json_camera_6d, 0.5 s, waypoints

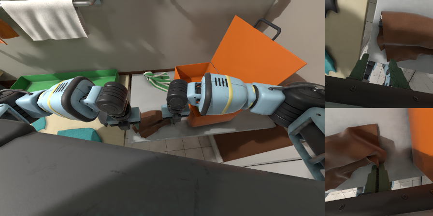R 54 64 533, 1 54 84, 99 -12 6, 3. L -138 85 480, 0 54 84, 99 -11 7, 44. Base. Head 9 57. Camera 1308, 0 -54 -84
{"right": {"position": [0.054, 0.064, 0.533], "rotation": [-0.132, -0.833, 0.537, 0.991, -0.119, 0.059], "gripper": 0.003}, "left": {"position": [-0.138, 0.085, 0.480], "rotation": [-0.129, -0.835, 0.535, 0.992, -0.108, 0.070], "gripper": 0.044}, "base": [0.000, 0.000, 0.000], "head": [0.162, 0.999]}

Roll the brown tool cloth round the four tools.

{"right": {"position": [0.054, 0.065, 0.533], "rotation": [-0.130, -0.835, 0.535, 0.991, -0.115, 0.061], "gripper": 0.000}, "left": {"position": [-0.095, 0.102, 0.507], "rotation": [-0.129, -0.835, 0.535, 0.992, -0.109, 0.069], "gripper": 0.044}, "base": [0.000, 0.000, 0.000], "head": [0.161, 0.999]}
